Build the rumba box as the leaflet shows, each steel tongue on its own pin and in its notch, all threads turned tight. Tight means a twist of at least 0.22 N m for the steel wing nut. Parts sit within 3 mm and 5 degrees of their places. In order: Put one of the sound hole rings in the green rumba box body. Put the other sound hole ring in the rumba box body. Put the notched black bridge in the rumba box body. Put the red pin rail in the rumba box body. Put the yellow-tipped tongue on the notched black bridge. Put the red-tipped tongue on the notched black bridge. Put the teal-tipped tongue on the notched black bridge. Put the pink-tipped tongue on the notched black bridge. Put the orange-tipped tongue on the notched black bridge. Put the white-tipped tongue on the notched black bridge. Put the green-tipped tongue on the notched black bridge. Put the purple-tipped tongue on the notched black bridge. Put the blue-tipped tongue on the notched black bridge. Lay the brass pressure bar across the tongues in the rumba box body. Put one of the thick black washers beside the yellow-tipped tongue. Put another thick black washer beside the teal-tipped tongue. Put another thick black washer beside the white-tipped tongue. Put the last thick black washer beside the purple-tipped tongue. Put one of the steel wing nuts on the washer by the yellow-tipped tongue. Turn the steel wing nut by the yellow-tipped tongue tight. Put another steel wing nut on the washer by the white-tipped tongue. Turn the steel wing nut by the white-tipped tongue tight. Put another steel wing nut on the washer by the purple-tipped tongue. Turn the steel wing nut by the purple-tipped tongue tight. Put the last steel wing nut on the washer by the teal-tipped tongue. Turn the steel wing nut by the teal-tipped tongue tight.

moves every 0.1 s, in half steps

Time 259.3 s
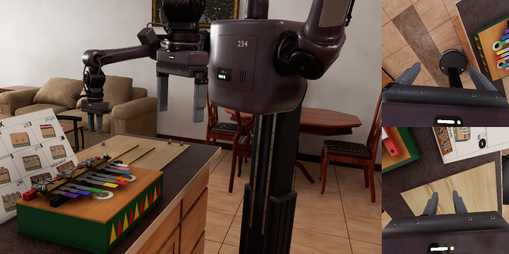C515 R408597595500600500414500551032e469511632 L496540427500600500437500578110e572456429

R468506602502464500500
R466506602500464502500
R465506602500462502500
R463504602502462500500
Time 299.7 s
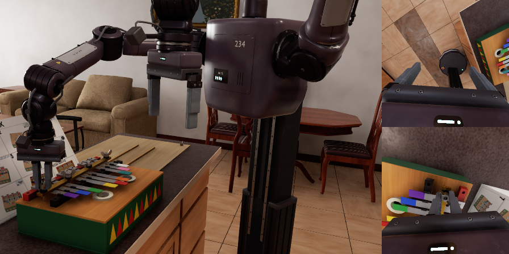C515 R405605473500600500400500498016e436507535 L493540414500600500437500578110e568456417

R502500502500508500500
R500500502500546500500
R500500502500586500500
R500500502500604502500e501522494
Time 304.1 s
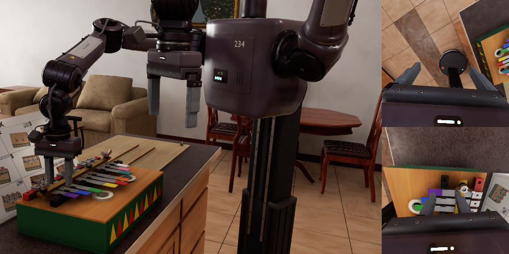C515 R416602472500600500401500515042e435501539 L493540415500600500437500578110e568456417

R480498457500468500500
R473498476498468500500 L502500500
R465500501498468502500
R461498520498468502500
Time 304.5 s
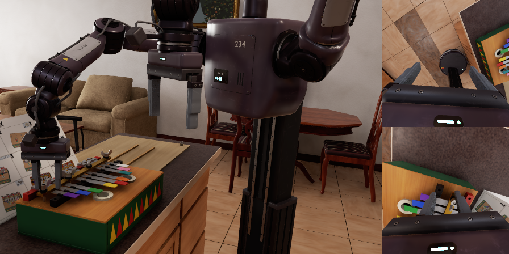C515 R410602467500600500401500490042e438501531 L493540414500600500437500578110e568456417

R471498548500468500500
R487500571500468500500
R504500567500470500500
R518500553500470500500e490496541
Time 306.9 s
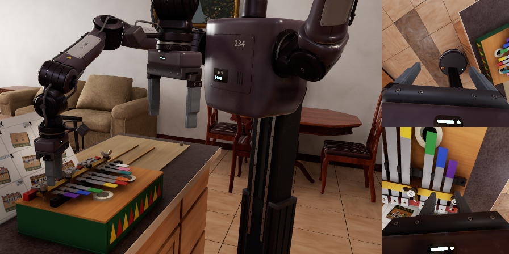C515 R411602478500600500498500400041e435499541 L493540415500600500437500578110e568456417

R457498473498468500500e511520455
R439500489498470500500
R455500501500482500500
R483498504
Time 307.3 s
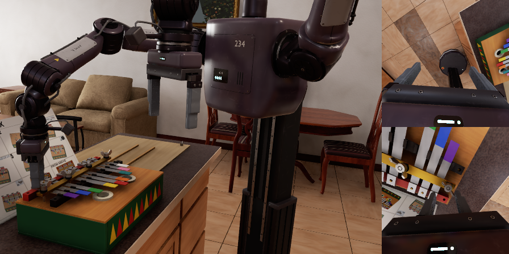C515 R401602474501600500519500402042e437501533 L493540414500600500437500578110e568456417

hold
hold
hold
hold
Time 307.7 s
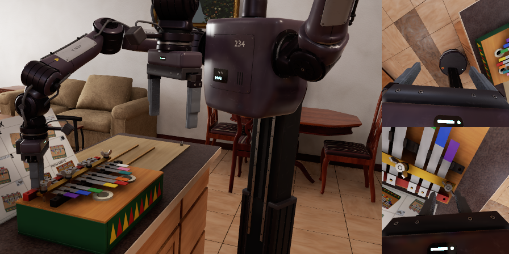C515 R401602474501600500519500402042e437501533 L493540414500600500437500578110e569456417

R518510499
R533518493500500500460
R527514494500500502460
R510502498500500502460
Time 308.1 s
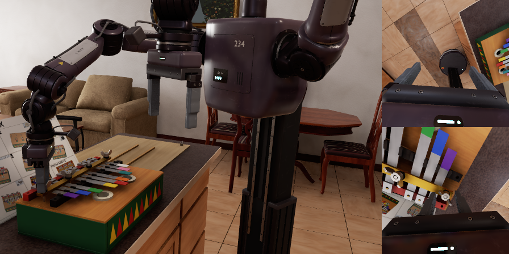C515 R405605473500600500519500402042e437502534 L493540414500600500437500578110e568456417

hold
R502498502500500500462
hold
hold
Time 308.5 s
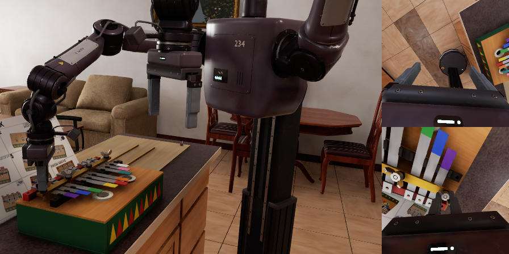C515 R405605473500600500519500402016e437502533 L493540415500600500437500578110e568456417

hold
R502498502500508500500
R502498502500542500500
R502498502500578500500
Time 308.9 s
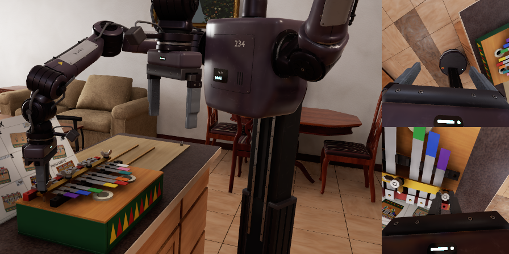C515 R405605473500600500497500400016e437503534 L493540414500600500437500578110e568456417

R502498502500596500500
R502498502500598500500
R502498502500598500500
R504498503500598500500
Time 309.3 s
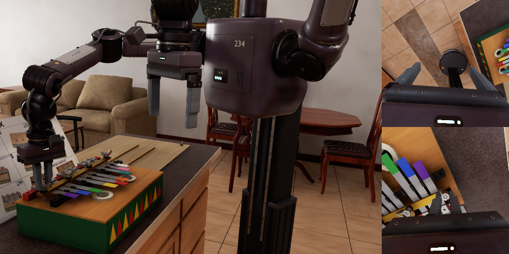C515 R405605473500600500437500423016e436509536 L493540414500600500437500578110e568456417

R504498503500598500500
R502498502500598500500e505506493
R502498502500598500500
R502498502500600500500e505498491
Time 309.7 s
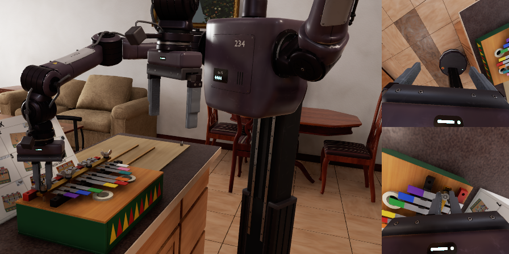C515 R405605473500600500401500486016e436511536 L493540414500600500437500578110e568456417

R502498502500600500500
R502498502500598500500e503500490
R502498502500598500500
R502498502500598500500e503502490
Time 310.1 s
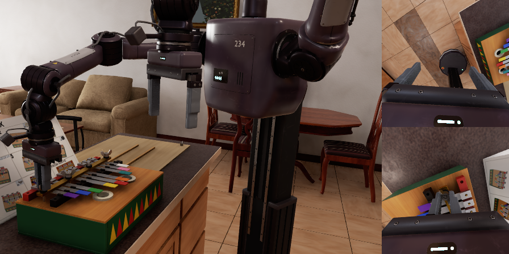C515 R405605473500600500424500565016e436511536 L493540414500600500437500578110e568456417

R502498502500598500500
R502498502500592500500
R502498502500558500500
R502498502500522500500
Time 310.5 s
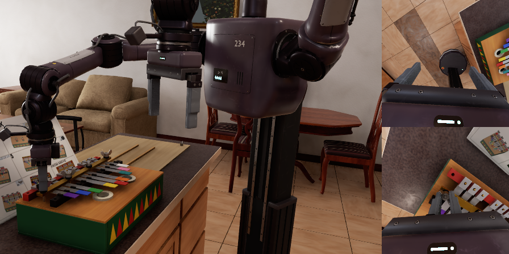C515 R405605473500600500466500594016e436513537 L493540414500600500437500578110e568456417

hold
hold
R502498502500538500500
R502498502500566500500
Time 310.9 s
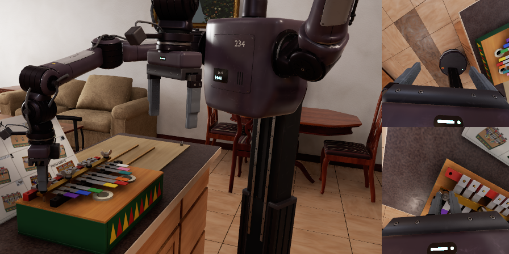C515 R405605473500600500484500599016e436514537 L493540414500600500437500578110e568456417

R502498502500548500500
R504498503500520500500
hold
hold
R502498502500504500531
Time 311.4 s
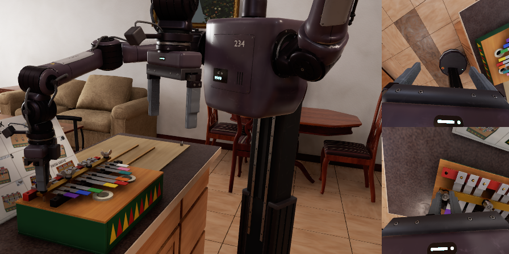C515 R405605473500600500498500600017e436515537 L493540414500600500437500578110e568456417

hold
hold
hold
hold
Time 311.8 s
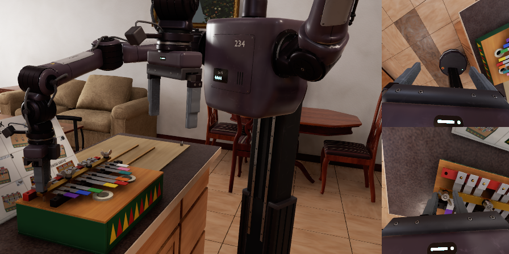C515 R405605473500600500499500600039e436515537 L493540414500600500437500578110e568456417

hold
hold
hold
hold
R506474503e501482496
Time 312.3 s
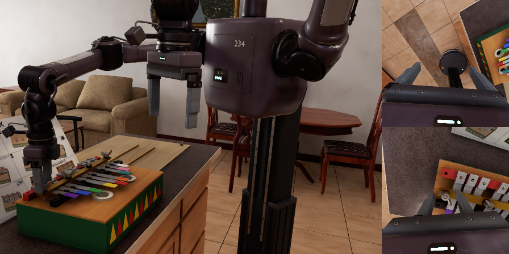C515 R405605473500600500499500600048e436515537 L493540414500600500437500578110e568456417

R509452509500498502500e495464509
R520454527500494502500e491460533
R535472550500490500500e486466553
R548488570500486498500e487474571
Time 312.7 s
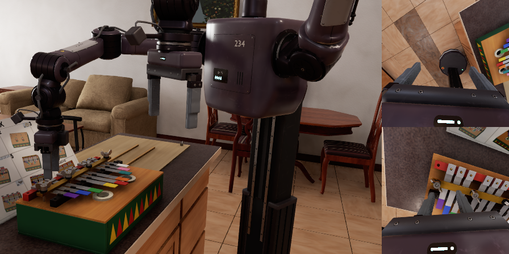C515 R410597480499600500494500600048e433507546 L493540414500600500437500578110e568456417

R556496585500482498484e491484586
R561498592500480500500
R561498592500480500500
R561500592500480498500
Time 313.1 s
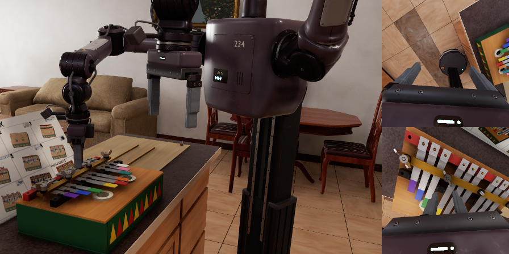C515 R423597500499600500479500598032e433505567 L493540415500600500437500578110e568456417

R561500594500480498500
R561498594502482500500
R560498596502482500500e531500590
R558498598500480498500e540500587
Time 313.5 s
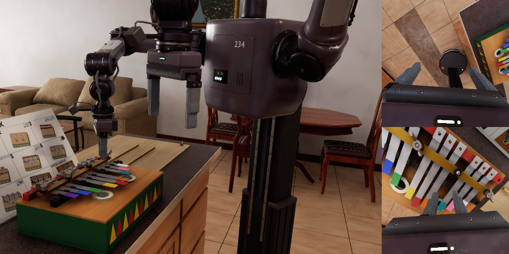C515 R436597521500600500465500594032e439506589 L493540415500600500437500578110e568456417

R556500597500480498500
R552502599500480500500
R550504600502480500500
R548506600502480500500
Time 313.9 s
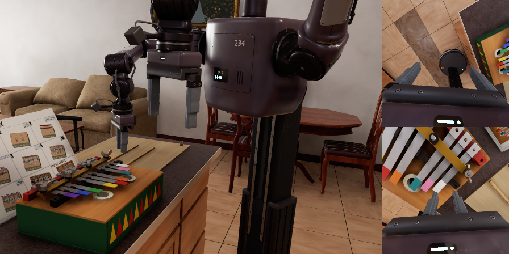C515 R447597543500600500451500587032e453508611 L493540415500600500437500578110e568456417

R543512602500480500500e606516587
R539518601500480500500e614506578
R536522600500480500500e614484562
R531522606502480500500e614470547
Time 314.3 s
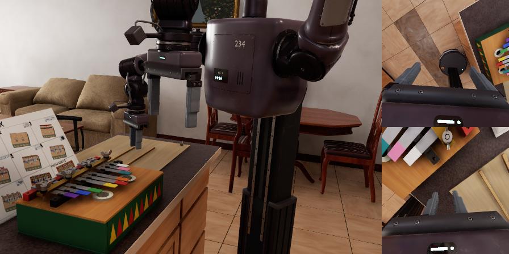C515 R455602566500600499438500579032e479508628 L493540415500600500437500578110e568456417

R524522607502480500500e614470533
R520522606500480500500e608474520
R519522606500480500500e598476511
R519522606500478500500e581476502
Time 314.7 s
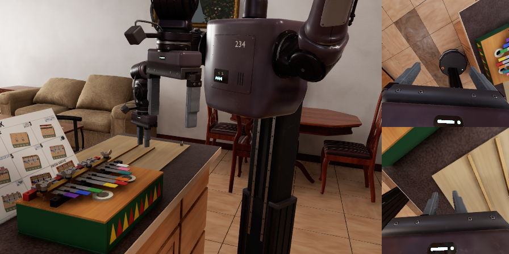C515 R458606586500600500428500570032e504502633 L493540415500600500437500578110e568456417

R519524606500478500500e563470497
R516524608500480500500e533452493
R514522607500480502500e502438488
R510522607502480502500e495456491
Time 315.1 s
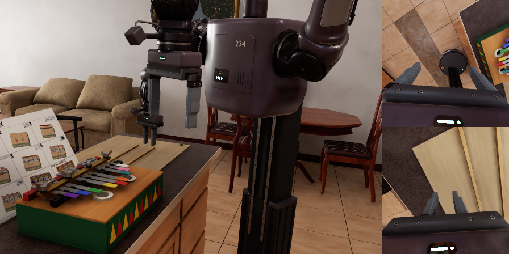C515 R462612613500600500417500556032e512492632 L493540415500600500437500578110e568456417

R508520606502480500500e501484496
R506522606500480500500e506504501
R502522607500480502500e495512503
R500522607500480500500e479514505
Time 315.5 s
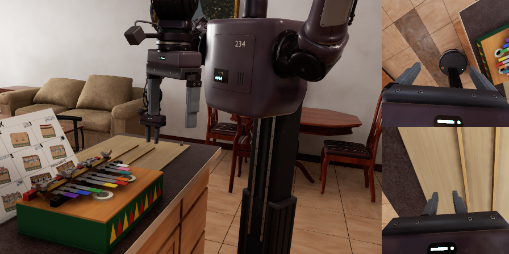C515 R462617634500600499411500545032e512491632 L493540415500600500437500578110e568456417

R498522607500482500500
R496522607502482500500
R496520607502484500500
R494520606500490502500
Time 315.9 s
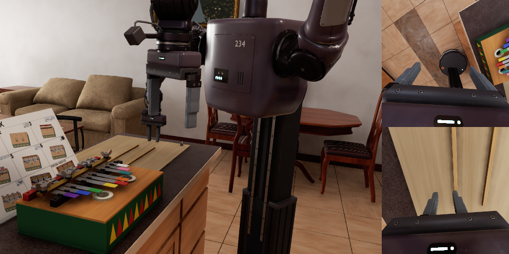C515 R461622658501600500405501532032e504495632 L493540415500600500437500578110e568456417

R494520604500494502500
R497518590
R496512568
R498504538502500500500
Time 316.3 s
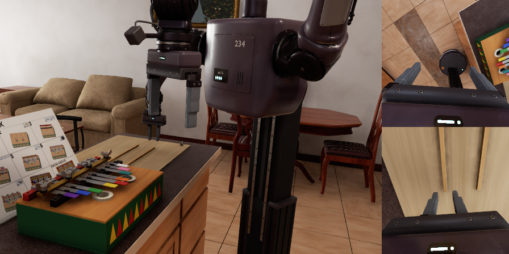C515 R460627677500600499404500529032e495504632 L493540415500600500437500578110e568456417

hold
hold
R504498499502500500500
hold
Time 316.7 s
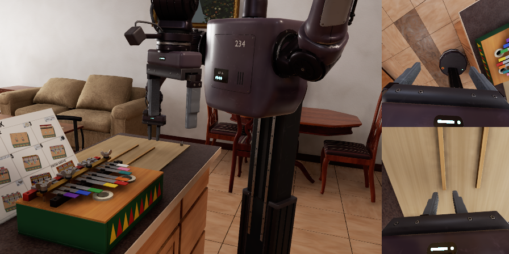C515 R460627679500600500404500529032e494505632 L493540415500600500437500578110e568456417

R502498500
hold
B492502500
B478504500
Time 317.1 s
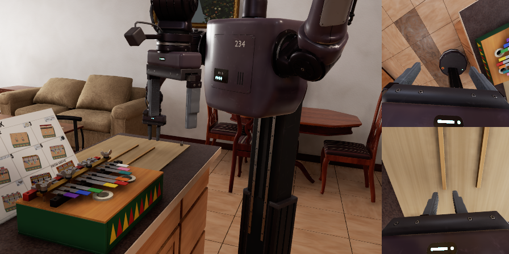C515 R460627679500600500404500529032e495505633 L493541415501600500437500578110e569456417

B463507500
B452509500
B446510500
B445510500
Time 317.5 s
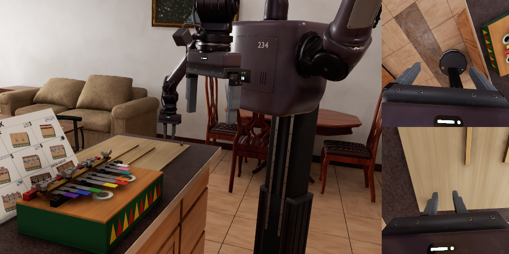C515 R482626691500600500404500529032e513505642 L515540427500600500437500578110e588456427

B450510500
B460508500
B473505501
B488502501
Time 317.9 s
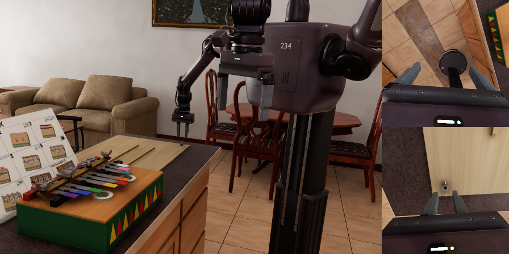C515 R496627698500600500404500529032e528505651 L530540434500600500437500578110e602456436

hold
hold
hold
hold
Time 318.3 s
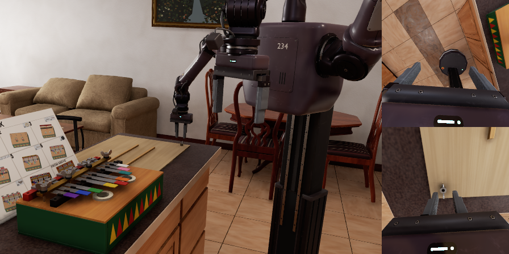C515 R493627697500600500404500529032e529505651 L527541433501600500437500578110e603456436

hold
hold
hold
hold
